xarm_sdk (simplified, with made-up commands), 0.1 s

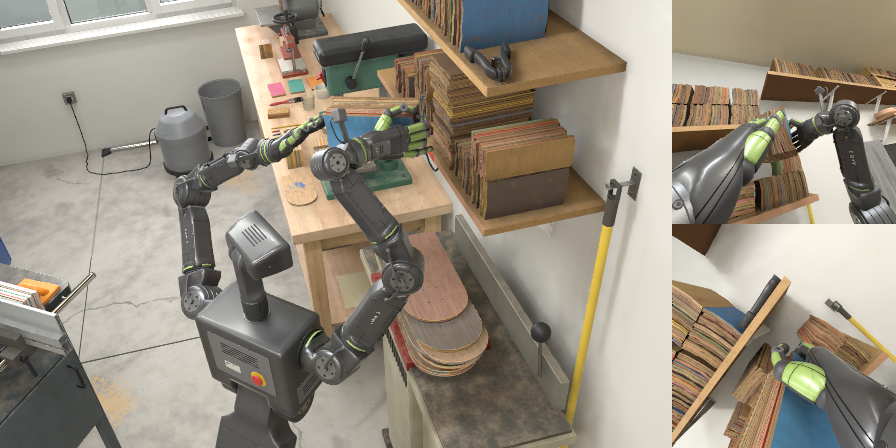R 333 -256 755, 96 27 0, 27 -96 -2, 0, tips 54 85 79, 23 90 106, 5 91 112, -15 91 107, -40 123 85. L 245 -80 649, -12 -95 -27, -28 30 -91, 28, tips 55 -104 75, 26 -141 100, 4 -153 102, -17 -144 98, -39 -122 87. Camera -820 -898 1467, 64 47 -60, 54 -84 -9
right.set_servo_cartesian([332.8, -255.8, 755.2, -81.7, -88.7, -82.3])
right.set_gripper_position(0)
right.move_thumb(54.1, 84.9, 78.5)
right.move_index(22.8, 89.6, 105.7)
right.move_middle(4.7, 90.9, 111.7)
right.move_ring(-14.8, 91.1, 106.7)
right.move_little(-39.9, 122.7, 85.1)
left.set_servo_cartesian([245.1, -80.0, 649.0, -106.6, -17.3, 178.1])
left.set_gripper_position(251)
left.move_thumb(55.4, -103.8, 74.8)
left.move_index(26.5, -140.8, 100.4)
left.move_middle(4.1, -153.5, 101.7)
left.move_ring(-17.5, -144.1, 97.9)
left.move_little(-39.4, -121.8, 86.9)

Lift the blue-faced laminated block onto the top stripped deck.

right.set_servo_cartesian([335.0, -230.8, 751.2, -21.0, -89.6, -141.9])
right.move_thumb(54.3, 85.1, 78.1)
right.move_index(23.1, 80.1, 104.7)
right.move_middle(5.1, 84.1, 111.0)
right.move_ring(-13.5, 78.9, 105.9)
right.move_little(-40.0, 123.4, 84.6)
left.set_servo_cartesian([247.4, -84.6, 632.2, -112.9, -17.9, 178.1])
left.set_gripper_position(121)
left.move_thumb(55.7, -103.6, 74.4)
left.move_index(27.0, -143.3, 96.9)
left.move_middle(2.8, -141.0, 114.2)
left.move_ring(-18.5, -141.7, 101.4)
left.move_little(-40.0, -123.6, 84.0)
